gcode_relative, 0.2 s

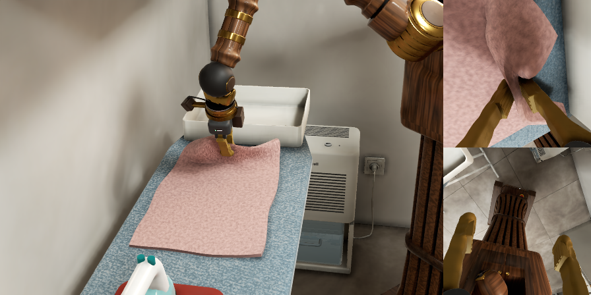R 365 15 1193, 0 0 -100, 0 -100 0, 100. L 286 546 915, 25 -24 -94, 67 -66 34, 5. Camera -731 1180 1566, 75 -46 -48, -54 -84 -4

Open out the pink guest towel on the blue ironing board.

T2 G91 G1 X-25.4 Y24.9 Z9.6 A-4.9 B-4.9 C0.4 S0.0
